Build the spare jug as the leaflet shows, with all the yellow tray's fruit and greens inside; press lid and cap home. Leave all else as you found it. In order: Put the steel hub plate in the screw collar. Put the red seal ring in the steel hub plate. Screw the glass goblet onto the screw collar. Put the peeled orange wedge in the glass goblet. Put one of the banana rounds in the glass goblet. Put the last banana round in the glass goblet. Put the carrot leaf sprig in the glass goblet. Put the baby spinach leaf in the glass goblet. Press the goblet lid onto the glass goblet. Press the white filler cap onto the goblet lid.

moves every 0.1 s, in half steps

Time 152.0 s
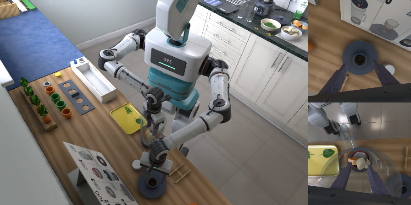C548 R515741420500600500547500412049e458669467 L519752359500600500405500532078e582671398

R496406505500532500500e499444513
R497396507500538500500e501442515
R494396510500540500500e499444519
R484406526500542500500e487448527
R469424546502544501500e468454539
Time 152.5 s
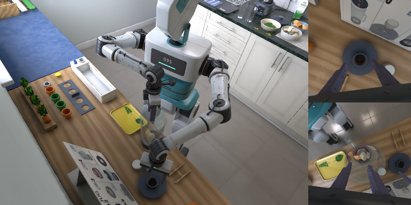C548 R512714425500600500511500401049e456653473 L519752359500600500405500532078e582671398

R454458570502542501500e444468551
R445486586500540500500e428482564
R441500593500540500500e425490572
R441502593503540499500e430494576
R441502593503538499500e437498581
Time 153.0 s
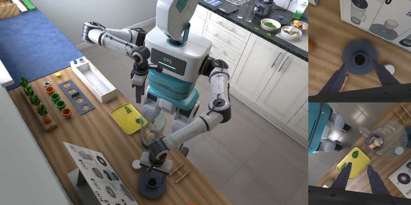C548 R497710449500600499472499404049e438648491 L519752359500600500405500532078e582671398

R441502593504538501500e441500587
R441502593504538501500e447502593
R442510589502540501500
R456540571503542499500
R469574546503544499500
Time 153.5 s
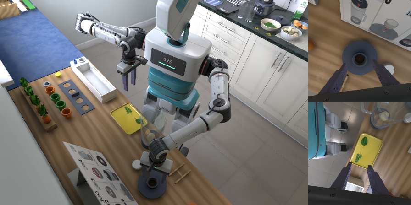C548 R483716471500600499437500422049e424651516 L519752359500600500405500532078e582671398

R485598522504544501500
R495606507502540501500e492534488
R499604502500536500500e496532481
R499596502500534500500
R500574500500526500500
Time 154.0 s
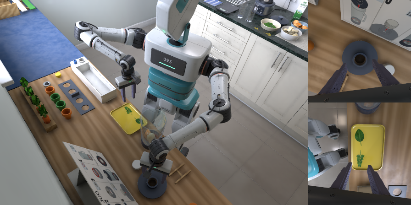C548 R481744473500600501414500449049e420661514 L519752359500600500405500532078e582671398

R500548500500518500500
R500524500
hold
hold
hold
R500512500
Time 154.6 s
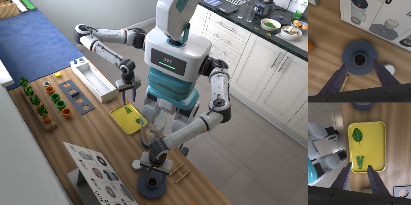C548 R481749473500600500411500454049e420665513 L519752359500600500405500532078e582671398

R498530499
R496546499500502500500
R494556498
R496556499
R498548499
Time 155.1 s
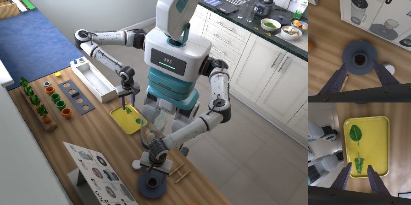C548 R480761473500600501411500455049e420672510 L519752359500600500405500532078e582671398

R498538499e500518494
R499528502e503510493
R504516501
R505508504
R503508503
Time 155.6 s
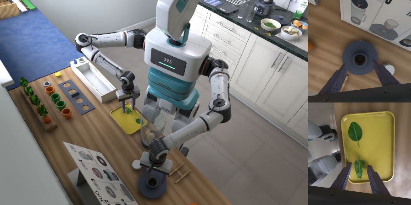C548 R481768473500600500411500455049e420675509 L519752359500600500405500532078e582671398

R502510501
R500508500
hold
hold
R500500500500500500497
hold
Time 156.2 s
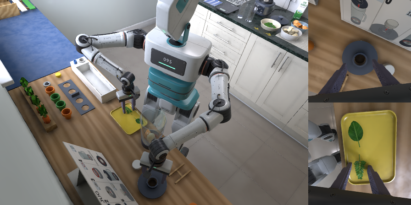C548 R481770473500600500411500455049e420676508 L519752359500600500405500532078e582671398

hold
R500500500500500500497
hold
R500500500500500500497
hold
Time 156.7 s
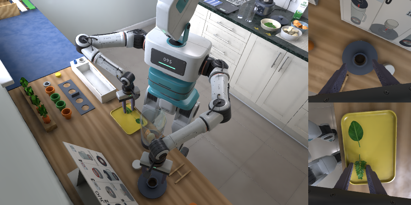C548 R481769473500600500411500455040e420676508 L519752359500600500405500532078e582671398

R500502500500500500497
hold
hold
hold
hold
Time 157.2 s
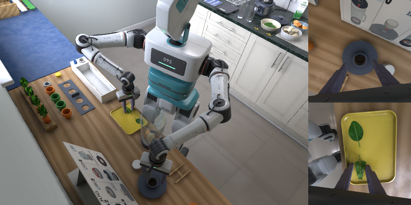C548 R481769473500600500411500455038e420676508 L519752359500600500405500532078e582671398

R498482499
R498460499
R500434500500500500497
R500414500500500500496
R500422500
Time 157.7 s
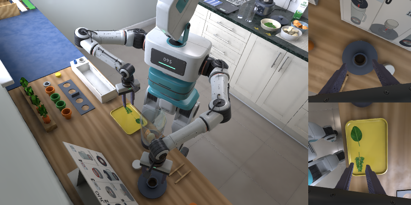C548 R481753473500600500411500455035e419669512 L519752359500600500405500532078e582671398

R502462501e502472507
R500492500502500501497
hold
R500502500500500500497
hold
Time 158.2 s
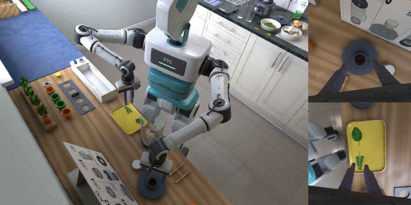C548 R481751473500600500411500455027e420665513 L519752359500600500405500532078e582671398

R500500500500500500497
hold
R500500500500500500497
hold
R500500500500500500497
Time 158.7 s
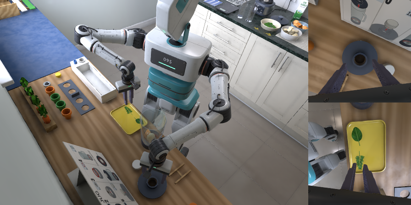C548 R481751473500600500411500455018e420665513 L519752359500600500405500532078e582671398

hold
R500500500500500500497
R499496502500496500526
R496488505500486500500
R493484506500476500500
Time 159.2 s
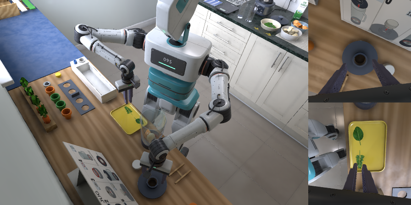C548 R480749474500600500415500448015e420665514 L519752359500600500405500532078e582671398

R492486505500468500500
R494494504500466500500
R497504503500472500500
R499508502500482500500
R500504500500492500500
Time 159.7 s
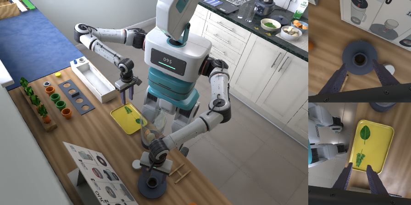C548 R479749475500600500429500429044e419665516 L519752359500600500405500532078e582671398

hold
R500500500
hold
R500510500500502500500
R500528500500508500500
R500548500500514500500
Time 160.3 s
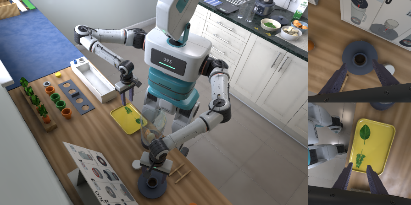C548 R479753474500600500427500432044e419667515 L519752359500600500405500532078e582671398

R502568501500518500500e501530481
R502572501498518499500
R500556500498512499500
R500538500500506500500
R500526500
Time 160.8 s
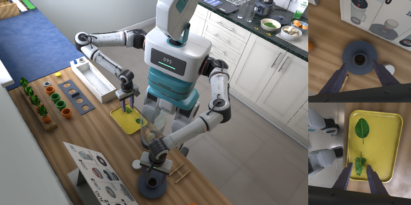C548 R480768475500600500420500441044e419675511 L519752359500600500405500532078e582671398

R500516500
R500508500
hold
hold
R500502500500500500497
hold
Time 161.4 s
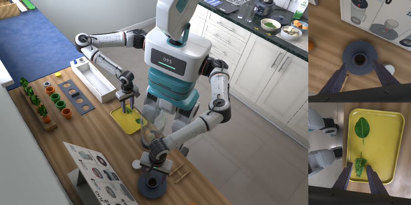C548 R480770475500600500419500441043e419677511 L519752359500600500405500532078e582671398

hold
R498502499500500500497
hold
R500502500500500500497
hold
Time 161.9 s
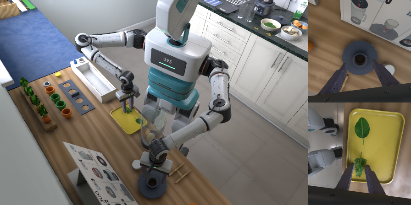C548 R480770475500600500419500441035e419677511 L519752359500600500405500532078e582671398

R500502500500500500497
hold
hold
R498482499
R498458499
R500430500
